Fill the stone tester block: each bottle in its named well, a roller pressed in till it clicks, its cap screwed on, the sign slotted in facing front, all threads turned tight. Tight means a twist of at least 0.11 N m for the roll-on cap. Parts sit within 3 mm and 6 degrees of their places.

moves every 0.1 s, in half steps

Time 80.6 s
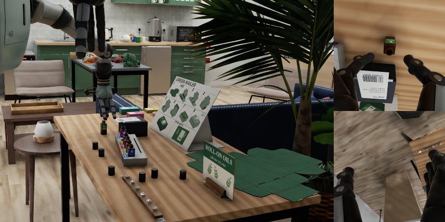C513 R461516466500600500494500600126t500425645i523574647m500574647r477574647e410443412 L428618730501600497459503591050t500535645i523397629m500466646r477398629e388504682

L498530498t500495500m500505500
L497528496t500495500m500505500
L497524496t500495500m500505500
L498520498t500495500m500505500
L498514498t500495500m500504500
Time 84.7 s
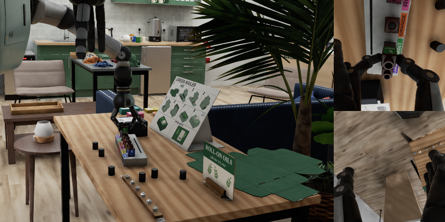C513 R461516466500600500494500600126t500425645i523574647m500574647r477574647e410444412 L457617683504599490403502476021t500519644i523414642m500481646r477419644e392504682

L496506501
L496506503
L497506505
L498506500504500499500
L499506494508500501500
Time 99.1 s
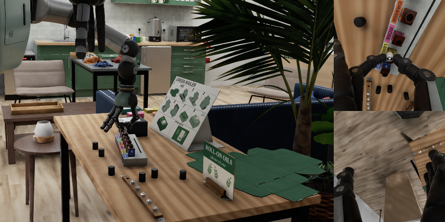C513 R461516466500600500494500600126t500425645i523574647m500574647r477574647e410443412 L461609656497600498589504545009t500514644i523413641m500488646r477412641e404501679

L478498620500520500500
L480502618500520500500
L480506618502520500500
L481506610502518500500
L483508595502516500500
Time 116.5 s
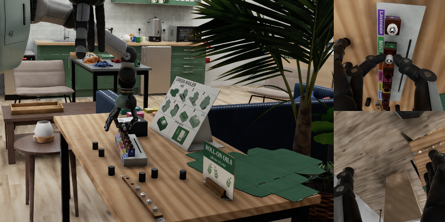C513 R461516466500600500494500600126t500425645i523574647m500574647r477574647e410443412 L457618683496600498597504522011t500515644i523422645m500486646r477422645e400503680

Lt500500499
Lt500501500i500498499m500499500r500498499
L498492498t500506500i500495498m500494500r500495498
L499482494t500511501i500486492m500489500r500488494
L504472471500498500500t500514501i500484490m500487500r500486492
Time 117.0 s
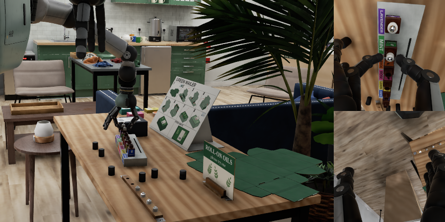C513 R461516466500600500494500600126t500425645i523574647m500574647r477574647e410443412 L457616682496600498597505522025t500522644i523414641m500479646r477415641e399502680

L510470442500494500500i500484490r500487491
L520480407500494500500i500488492r500488491
L524492380500494500500i500493494r500491494
L525498369500494500500i500497497
L525502369500494500500i500498498r500496497e564510477
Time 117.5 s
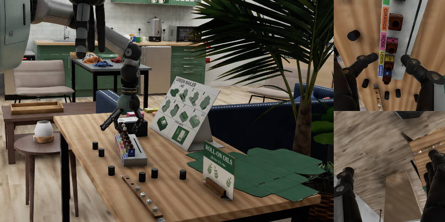C513 R461516466500600500494500600126t500425645i523574647m500574647r477574647e410443412 L463613653496600498596504528041t500530645i523401633m500472646r477399631e405503679

L523504370500494500500i500498498m500499500e569510472
L525504369500494498500e574514466
L523506370500494500500e581518457
L523508370500494500500
L523510372500496500500i500497498
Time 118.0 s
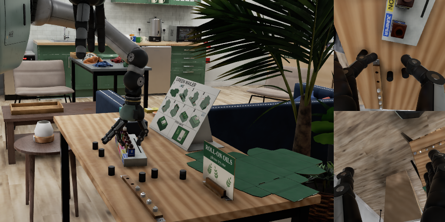C513 R461516466500600500494500600126t500425645i523574647m500574647r477574647e410443412 L470615618496600499594504533042t500530645i523402634m500471646r477398630e426507668

L523512370498496500500
L525512371498494500500i500496496
L523516372500494500500i500497497e579524411
L525518371500494498500
L523522376500494498500
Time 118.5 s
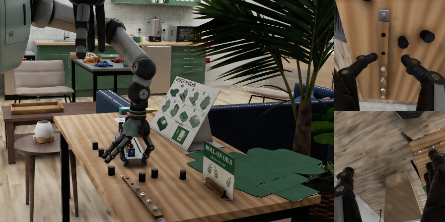C513 R461516466500600500494500600126t500425645i523574647m500574647r477574647e410443412 L477619586497600498593504537042t500530645i523398630m500471646r477398630e448515645

L517526391500494500500
L516528409
L508526442500498498500
L502520473
L499510494
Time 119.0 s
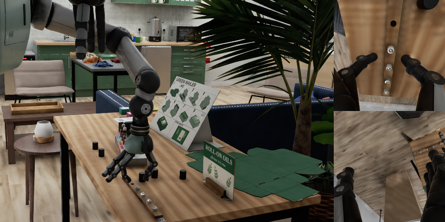C513 R461516465500600500494500600126t500425645i523574647m500574647r477574647e410443412 L481626565497600499591503541042t500530645i523398629m500471646r477398630e456522626

hold
hold
hold
hold
hold
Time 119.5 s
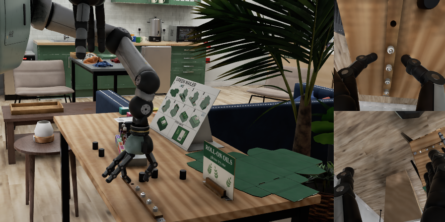C513 R461516466500600500494500600126t500425645i523574647m500574647r477574647e410443412 L481627565497600499591503540042t500530645i523398629m500471646r477398630e456522626

hold
L499500504
hold
hold
hold
L498508502t500497500m500503500
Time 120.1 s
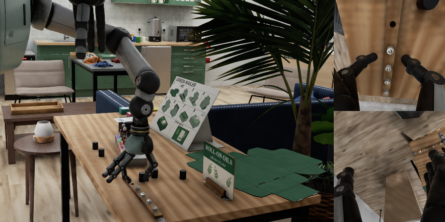C513 R461516466500600500494500600126t500425645i523574647m500574647r477574647e410443412 L481627565497600498591503540042t500530645i523398629m500471646r477398630e456523627

L498518502500500502500t500496500m500504500
L498522502t500496500m500504500
L500520500t500496500m500504500
L498516500t500496500m500504500
L498514500t500496500m500504500
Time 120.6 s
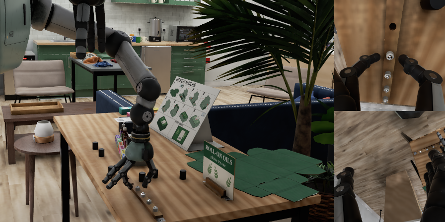C513 R461516466500600500494500600126t500425645i523574647m500574647r477574647e410443412 L481633565496600499591504540030t500525645i523398629m500477646r477398630e455525625

L498510502t500496500m500504500
L498506502t500496500m500504500
L498502502t500496500m500504500
Lt500496500m500504500
Lt500496500m500504500
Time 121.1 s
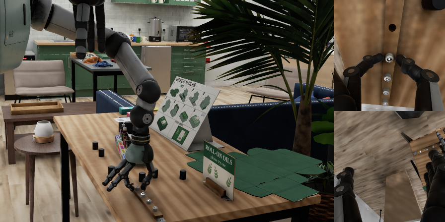C513 R461516466500600500494500600126t500425645i523574647m500574647r477574647e410443412 L481634566496600499591504540019t500519645i523398629m500483646r477398630e455526624

Lt500496500m500504500
Lt500496500m500504500
Lt500496500m500504500
Lt500501500m500504500
Lt500499500m500501500
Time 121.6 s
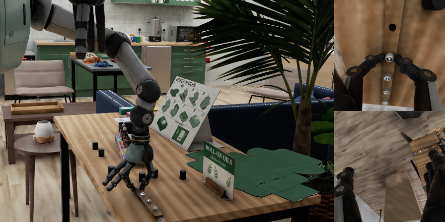C513 R461516466500600500494500600126t500425645i523574647m500574647r477574647e410443412 L481634566496600499591504540013t500517645i523398629m500486647r477398630e455526624

Lt500494498i500502502m500509497r500501500
Lt500488496i500506505m500516493r500504503
Lt500485494m500522490r500507506
Li500506505m500521490r500506505
L498494502t500486494i500506505m500522489r500505503
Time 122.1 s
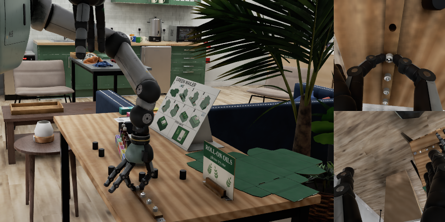C513 R461516466500600500494500600126t500425645i523574647m500574647r477574647e410443412 L481634566496600499591504540009t500514644i523404635m500487646r477406637e455526624

L498482502i500507505r500504503
L496466515t500491497i500507505m500515494r500503502
L492452542500502500500t500495498i500507504m500510496r500505503
L485450571500504500500i500506504r500503502
L479456596500506500500t500493498i500505503m500511496r500503502e471458583
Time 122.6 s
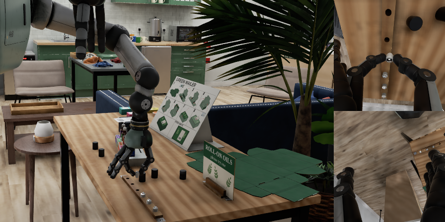C513 R461516466500600500494500600126t500425645i523574647m500574647r477574647e410444412 L479623577497600499592504539010t500515645i523414641m500487646r477412641e453520634

L476464608500506500500t500494498i500504502m500510497r500503502
L477468612500504500500i500502501r500502501
L475470612500506500500i500502501m500510496
L475474612500506500500i500502501
L477478612500506500500r500501500
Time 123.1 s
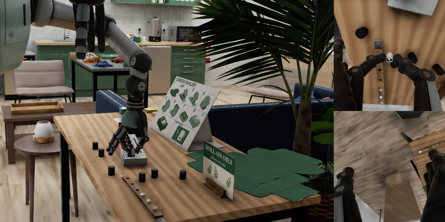C513 R461516466500600500494500600126t500425645i523574647m500574647r477574647e410444412 L473615608497600499594503534010t500515645i523418644m500487647r477415642e437511659

L475478614502506502500r500502501
L475480614502506502500e433470554
L475482614500506500500i500502501r500503502e432470548
L477486612500506500500
L477488614502506500500
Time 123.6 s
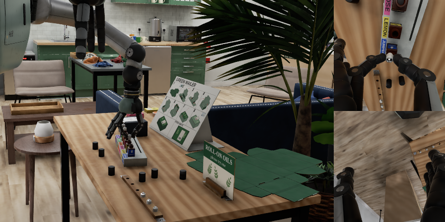C513 R461516466500600500494500600126t500425645i523574647m500574647r477574647e410443412 L466611639496600499596504528010t500515645i523420644m500487647r477418644e417503674

L475488614502506500500r500500499
L475492614502504500500r500499499
L476498604500504500500t500493497m500511495r500500499
L480506592500506500500t500494498m500510496r500503501
L485512569
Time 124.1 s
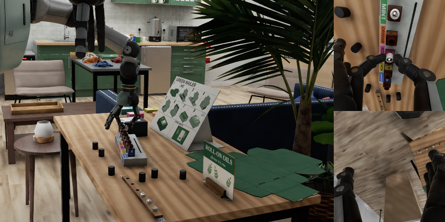C513 R461516466500600500494500600126t500425645i523574647m500574647r477574647e410443412 L461611668496600499597504523010t500515645i523420645m500487646r477420644e401501680

L491516538r500503501
L494512515502500500500
L496504503
hold
L498498498
hold
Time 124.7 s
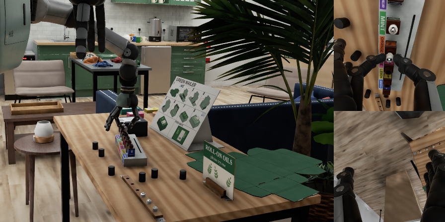C513 R461516466500600500494500600126t500425645i523574647m500574647r477574647e410443412 L460614671496600500597504523010t500515645i523420645m500487646r477422645e401502680

hold
hold
L499498496
hold
L499498496
hold
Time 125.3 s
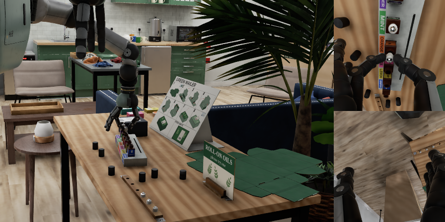C513 R461516466500600500494500600126t500425645i523574647m500574647r477574647e410443412 L460614671496600500597504523010t500515645i523420645m500487646r477422645e401502680

hold
Lt500492497m500512495r500499500
L500500498t500488495m500517492
L500502498m500518492
L499504496t500488495
L499506494r500501500
L497506496
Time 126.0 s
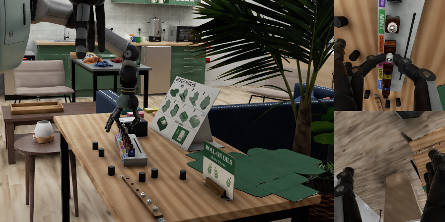C513 R461516466500600500494500600126t500425645i523574647m500574647r477574647e410443412 L460615670496600500597504523009t500515644i523420645m500488646r477422645e402502680

L498504498
L498504498
L498504498
L498506500
L498506500
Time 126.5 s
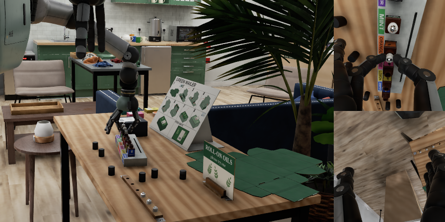C513 R461516466500600500494500600126t500425645i523574647m500574647r477574647e410443412 L460617670496600500597504523009t500515644i523420645m500488646r477422645e402503679

L498504498
L498506498t500486494m500522490
L498510498t500483492m500526487
L498512498t500481491m500529484
L496514499t500479489m500533481
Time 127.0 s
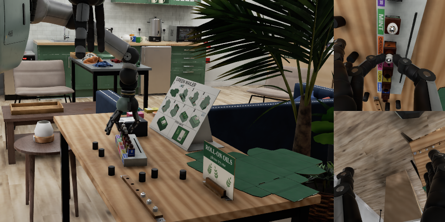C513 R461516466500600500494500600126t500425645i523574647m500574647r477574647e410443412 L461618670497600500597503523008t500513644i523420645m500488646r477422645e403503679

L496516499t500477488m500536478
Lt500476487m500537477
L500500500500500500500
L498500498
L498502498
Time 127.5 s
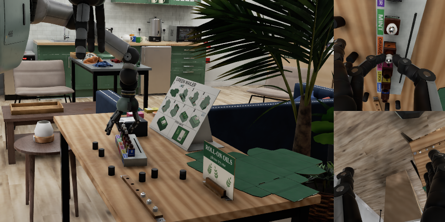C513 R461516466500600500494500600126t500425645i523574647m500574647r477574647e410443412 L461618670496600500597504523008t500513643i523420645m500488645r477422645e403504679

hold
hold
hold
L498498498
hold
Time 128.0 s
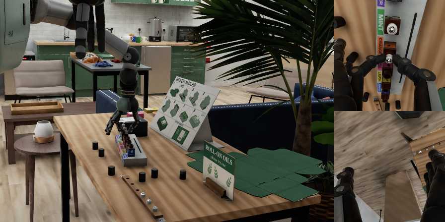C513 R461516466500600500494500600126t500425645i523574647m500574647r477574647e410443412 L461618670496600500597504523008t500513643i523420645m500488646r477422645e403504679

hold
hold
hold
L498500498t500487495m500520491
L498502498500502500500t500499500m500501500
Lt500501500m500499500
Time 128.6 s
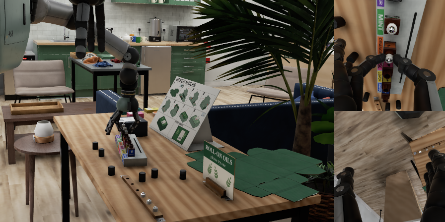C513 R461516466500600500494500600126t500425645i523574647m500574647r477574647e410443412 L461618670496600500597503522010t500514644i523420645m500486646r477422645e403504679

L496502499500502500500
Lt500501499
L498500498500502500500i500499499m500499500r500498499
L498492498500500500500t500505500i500497499m500495500r500497499
L499482494500498500500t500511501i500487493m500490500r500487493
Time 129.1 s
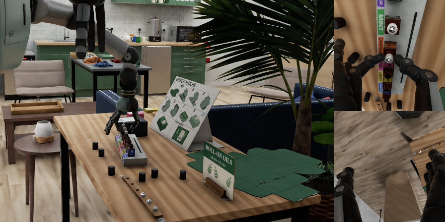C513 R461516466500600500494500600126t500425645i523574647m500574647r477574647e410443412 L460618670496600500598504521015t500517644i523419644m500484646r477421644e402503679

L504476471500496500500t500514501i500486492m500487500r500483491
L510476442500496500500i500490493r500484490
L520488408500496500500i500495496r500488491
L527500383500494500500i500496497r500495496
L527508371500494500500i500489490r500492493
